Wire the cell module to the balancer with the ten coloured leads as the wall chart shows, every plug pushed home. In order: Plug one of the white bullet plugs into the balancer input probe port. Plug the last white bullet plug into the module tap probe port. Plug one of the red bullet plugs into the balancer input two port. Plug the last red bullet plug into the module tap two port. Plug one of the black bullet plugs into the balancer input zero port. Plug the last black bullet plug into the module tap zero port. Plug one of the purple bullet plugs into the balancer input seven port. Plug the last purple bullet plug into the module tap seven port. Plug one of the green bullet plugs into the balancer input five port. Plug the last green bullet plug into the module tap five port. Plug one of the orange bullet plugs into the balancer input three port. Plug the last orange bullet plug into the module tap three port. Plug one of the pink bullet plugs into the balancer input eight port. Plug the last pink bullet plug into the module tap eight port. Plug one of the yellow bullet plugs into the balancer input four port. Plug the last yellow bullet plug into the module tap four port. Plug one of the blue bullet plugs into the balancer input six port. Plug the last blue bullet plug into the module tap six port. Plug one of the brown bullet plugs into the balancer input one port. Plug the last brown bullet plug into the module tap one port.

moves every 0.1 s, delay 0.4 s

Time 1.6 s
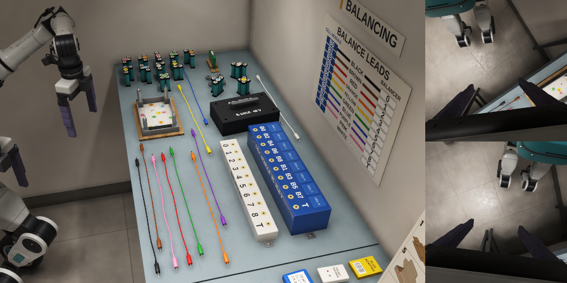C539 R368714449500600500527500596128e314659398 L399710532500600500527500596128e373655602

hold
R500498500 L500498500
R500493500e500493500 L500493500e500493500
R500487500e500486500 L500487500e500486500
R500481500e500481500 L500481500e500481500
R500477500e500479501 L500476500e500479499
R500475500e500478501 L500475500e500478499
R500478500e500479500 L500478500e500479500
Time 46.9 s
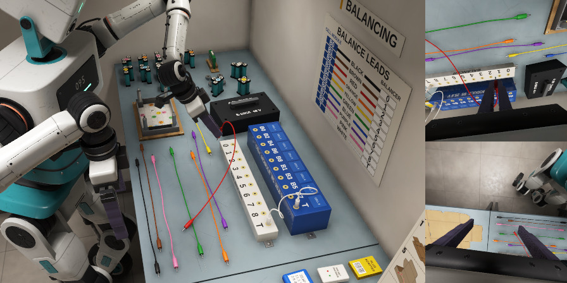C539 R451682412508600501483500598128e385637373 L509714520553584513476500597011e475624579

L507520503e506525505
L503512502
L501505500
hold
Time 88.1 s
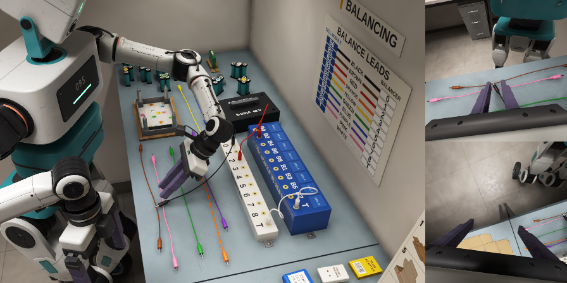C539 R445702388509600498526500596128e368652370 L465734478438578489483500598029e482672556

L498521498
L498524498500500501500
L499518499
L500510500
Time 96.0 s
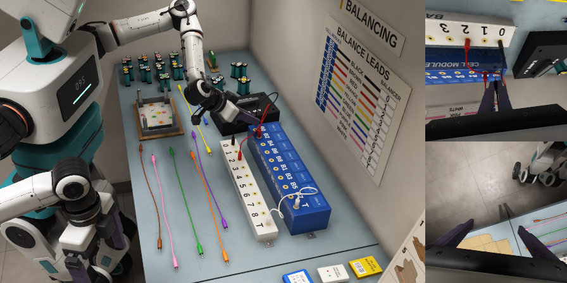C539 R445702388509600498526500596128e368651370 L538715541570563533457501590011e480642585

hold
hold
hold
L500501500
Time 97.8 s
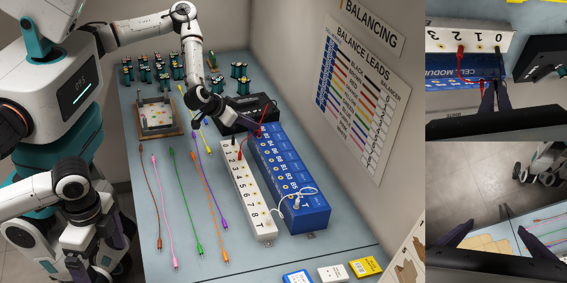C539 R444702388509600498526500596128e368651370 L539721543571562533457501591011e480646587

hold
hold
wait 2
L500508500
L500509500
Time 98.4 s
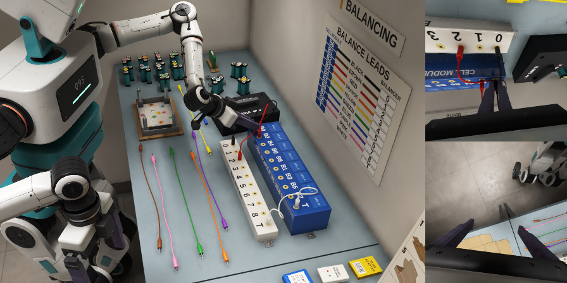C539 R444702388509600498526500596128e368651370 L539722543571562533457501590011e480647587

hold
L500507500
L500504500
L500501500
Le499496502
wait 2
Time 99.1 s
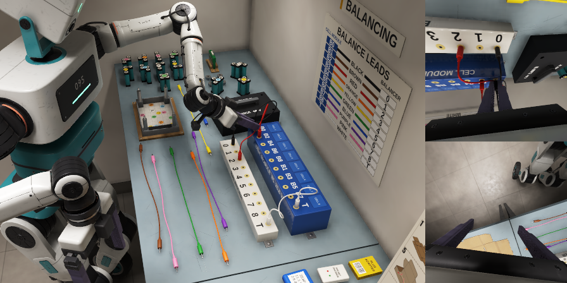C539 R444702388509600498526500596128e368651370 L539722543572561533457501590011e480647587

L500500500
L500500500500500500511
hold
hold
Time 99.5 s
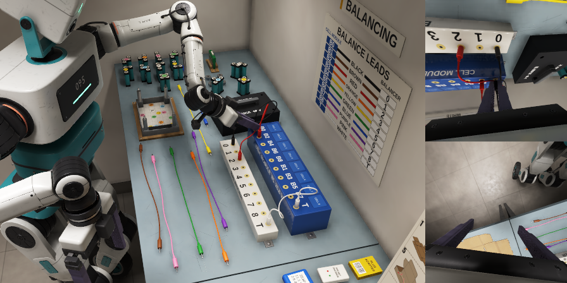C539 R444702388509600498526500596128e368651370 L539722543571563532458501591011e480646587

hold
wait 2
L499500500
L496499499
L492499498
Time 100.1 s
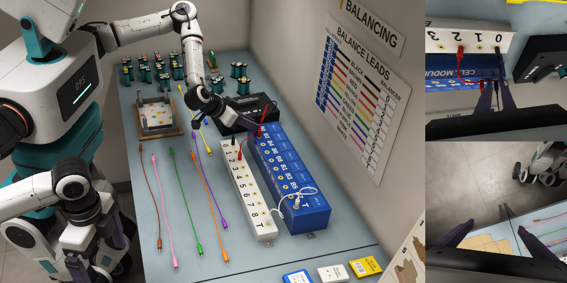C539 R445702388509600498526500596128e368651370 L539722543571563533458501591022e480646587

L489500498501499501500
L489502497
L493507496
L498510495
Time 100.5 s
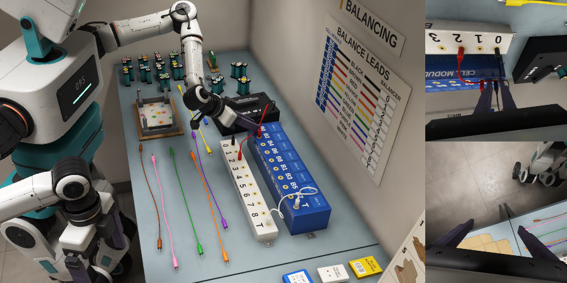C539 R445702388509600498526500596128e368651370 L537722542571563532458501591022e480646587

L501507492
L502502489
L502497491
L502493495e500493496
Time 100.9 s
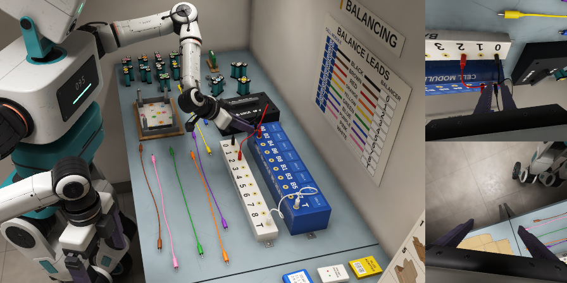C539 R445702388509600498526500596128e368651370 L534724541570563534457500590022e480647586

L501490501
L499490506
L500493510
L503496511
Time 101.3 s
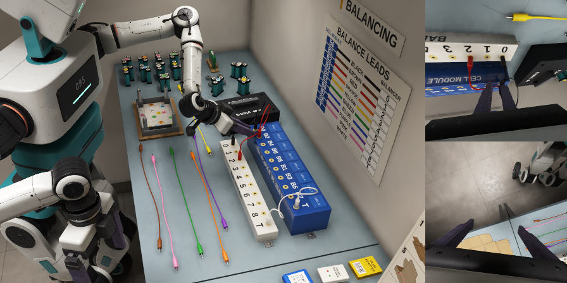C539 R445702388509600498526500596128e368651370 L534724537570563534457500590022e481648582

L506499509
L509501506
L510502504
L508502504
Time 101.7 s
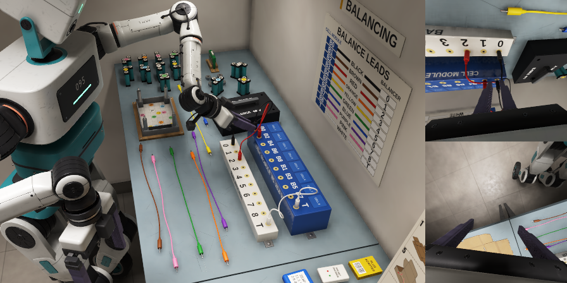C539 R445702388509600498526500596128e368652370 L535720540570563534457500590022e480645584

L504501502
hold
hold
hold
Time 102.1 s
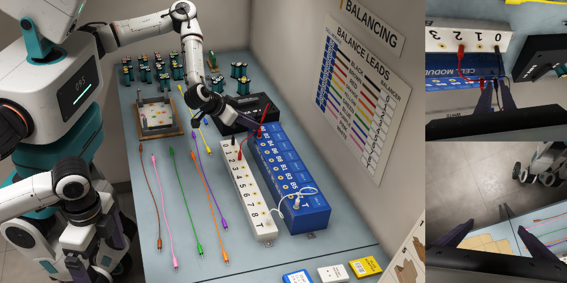C539 R445702388509600498526500596128e368652370 L538720543570563534457500590022e480645587

hold
L500500500500499500479
hold
L500500500500500500500
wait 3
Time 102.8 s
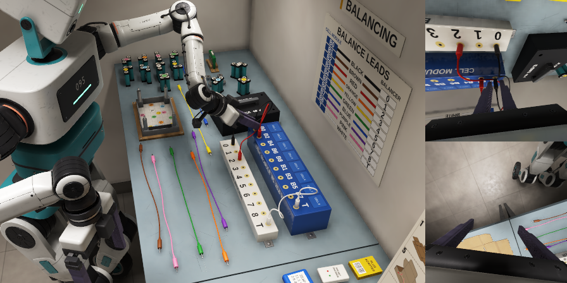C539 R445702388509600498526500596128e368652370 L539721543570563534456500590022e480646587

hold
hold
hold
hold
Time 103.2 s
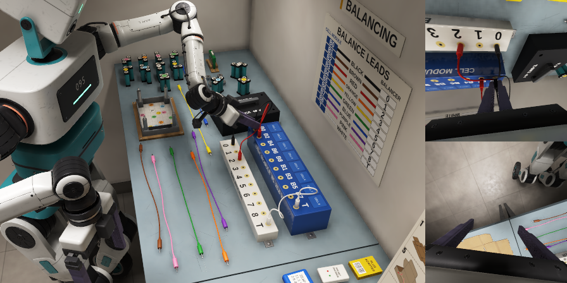C539 R445702388509600498526500596128e368652370 L539721543570563534456500590011e480646587

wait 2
L500503500
L499507500
L499511500
L499516500
L499518500e502505496
L499518500e501502498
L498514500e500501501
L499510500
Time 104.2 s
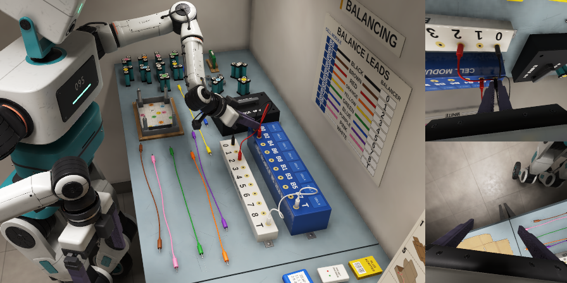C539 R444702388509600498526500596128e368652370 L539721543571561534456500590011e480647586

L499506500
L500501501
L500500501
hold
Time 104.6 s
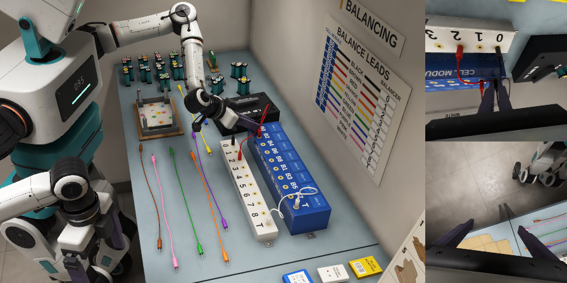C539 R444702388509600498526500596128e368652370 L539722543572560535456501590011e480647585

hold
L499500500
hold
hold
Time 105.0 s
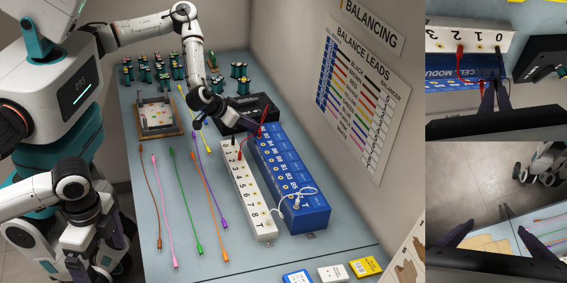C539 R445702388509600498526500596128e368652370 L539722543570563534456500590011e480646586

L499500500500500500514
hold
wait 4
L498497499
L494493497
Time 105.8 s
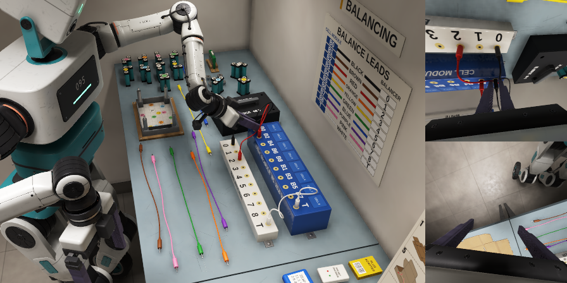C539 R445702388509600498526500596128e368651370 L539722543570563534456500590025e480646586

L488486494
L482477490
L479469489
L479464489e497480495
L482461489500499501500e496477494
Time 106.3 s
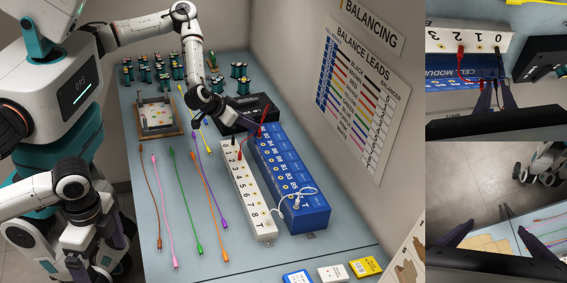C539 R445702388509600498526500596128e368651370 L538721543570563534456500590025e480645586

L485457488499497503500e495476494
L489453486497494507504e494476491
L493449484495491510500e492471486
L495455479492487513505e492468477
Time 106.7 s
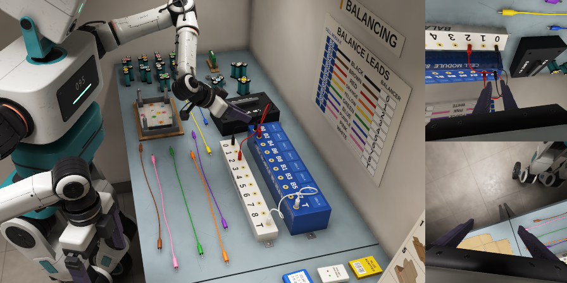C539 R445702388509600498526500596128e368651370 L529708538570563534457500590025e479639586

L495468471489484516500e493472468
L493482464485481518500e499486464
L492493459481479518500e505502466
L493500457479478517500e507510470
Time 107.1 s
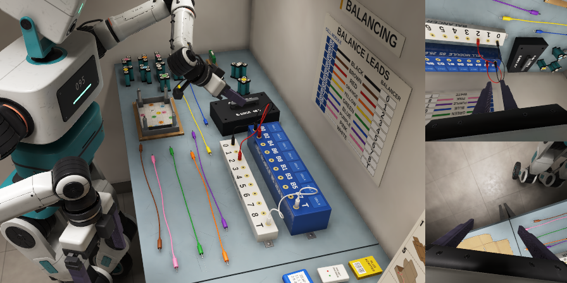C539 R445702388508600498526500596128e368652370 L524687532561571536449500586025e476627582

L493501458478478516500e506512476
L493500457476478514500
L493500457474477512500
L493501458474477510500
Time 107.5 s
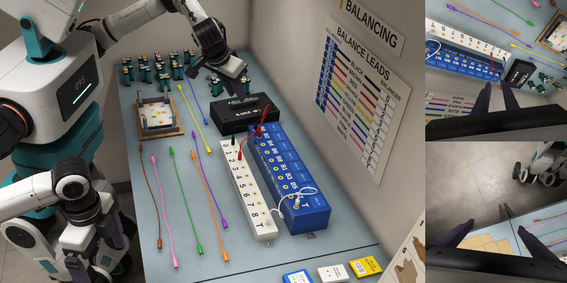C539 R445702388509600497526500596128e368651370 L520677517529591531427500568030e475621566

L493501458473478507500
L492501456472478504500e505514531
L493500456472478503500e503515534
L493503459473479501500e502516533
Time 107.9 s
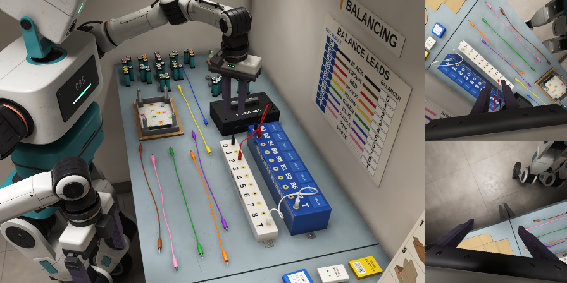C539 R445702388509600498526500596128e368651370 L516677497500600501408500539030e478627559

L494511464476481499500e500517532
L494522471481486498500e497503522
L495533481488492498500e492482510
L497540489493495498500e491472498
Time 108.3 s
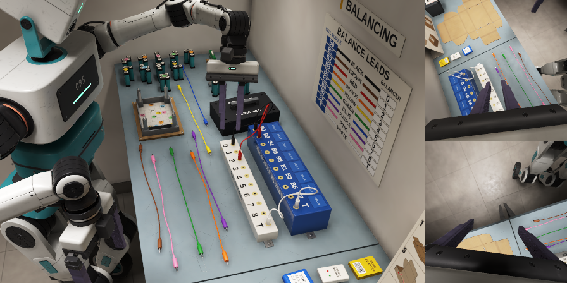C539 R445702388509600498526500596128e368651370 L513677478498591459400500505030e480633570

L498550493496497499500e495479488
L499558494497498499500e500490479
L499562494497498499500e503499473
L499560494497498499500e504504468
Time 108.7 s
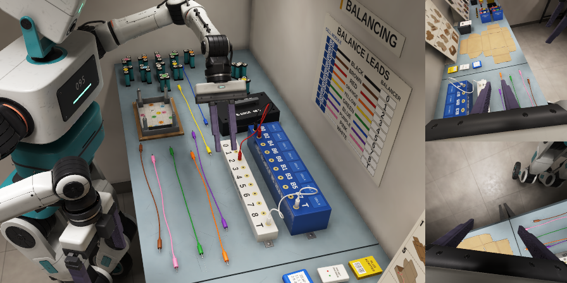C539 R445702388508600498526500596128e368651370 L510686465511577436401499483030e479633579

L499555495498498499500
L500547496499498499500
L500533498
L500519500
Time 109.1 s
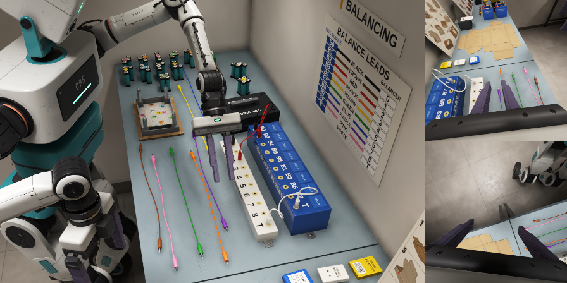C539 R445702388508600498526500596128e368651370 L509711462514573433402499479030e478628570

L500508500
L500503500
hold
hold
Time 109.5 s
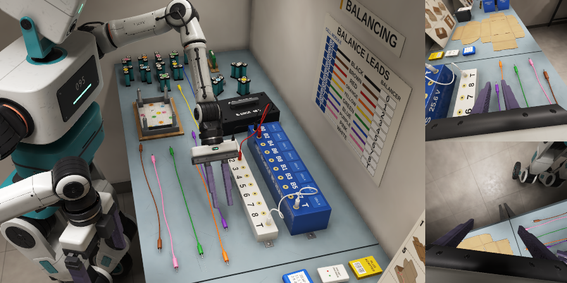C539 R445702388509600498526500596128e368652370 L509732460516571431403499476030e480634559

hold
L500506496
L501513493499500499500
L502520493
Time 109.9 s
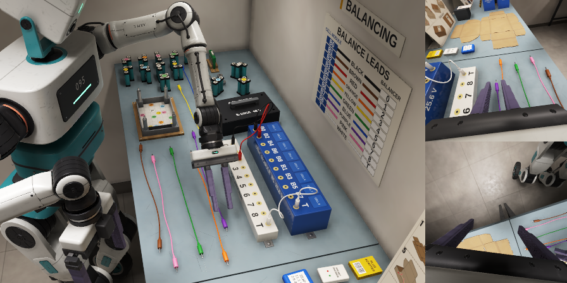C539 R445702388509600498526500596128e368652370 L509734460516571432403500476030e481635558

L502523495500499500500
L501519497e502513493
L500511499e502510499
Le501505499
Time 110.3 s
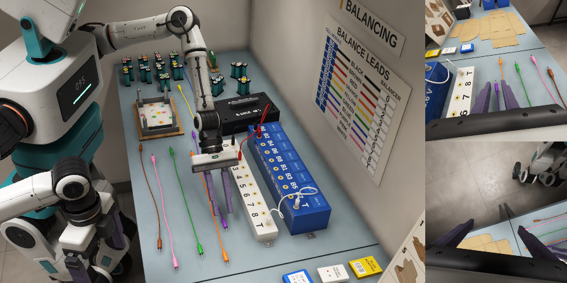C539 R445702388509600498526500596128e368652370 L509738458517570431403500476030e481637556

hold
hold
L500502501500500500470
hold
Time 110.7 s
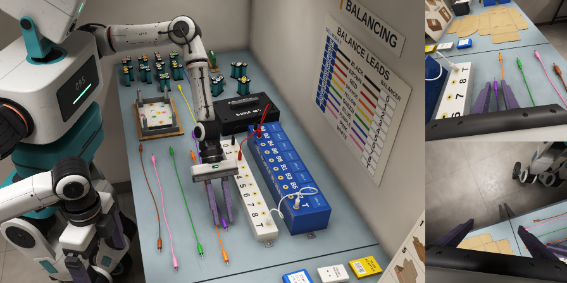C539 R445702388509600498526500596128e368651370 L510744457517570431403500476030e482643553

hold
hold
hold
hold
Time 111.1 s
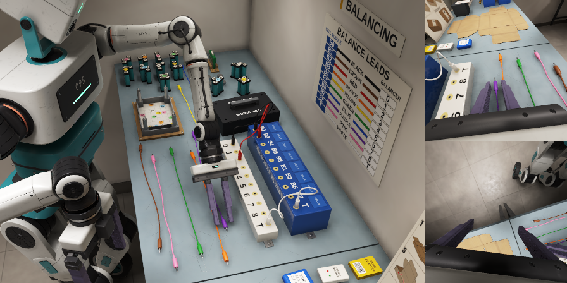C539 R444702388509600498526500596128e368652370 L510744457517570431403500476030e482644554

L502500501
L502492501
L501483501
L500477500
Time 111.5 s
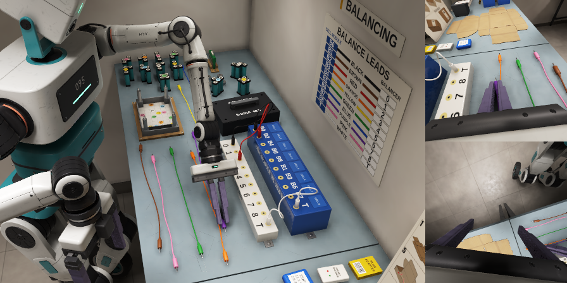C539 R444702388509600498526500596128e368652370 L509744457517570431403500476010e482644554

L499478500
L500487500
L500496500
hold
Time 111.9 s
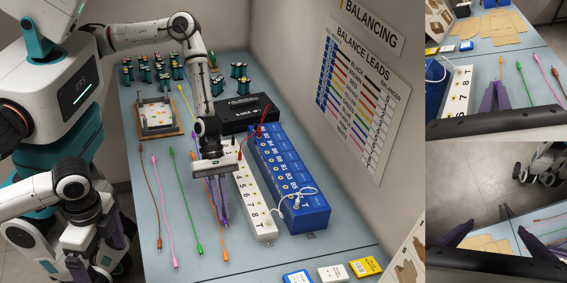C539 R445702388509600498526500596128e368652370 L510740457517570431403500476010e482640554

hold
hold
hold
hold
hold
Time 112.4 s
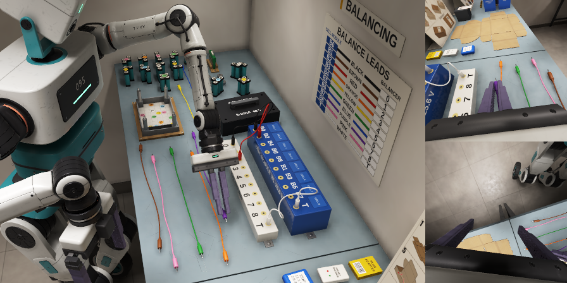C539 R445702388509600498526500596128e368652370 L510735457517570431403500476010e480636555

L492498496502504500500e502503503
L481494491504510501500e503508508
L468489485508518501500e504513508
L456485480510525501500e503513499
L449482477512528499500e500507484
L445481475513529497500e496500469
L445481476514529495500e490492457
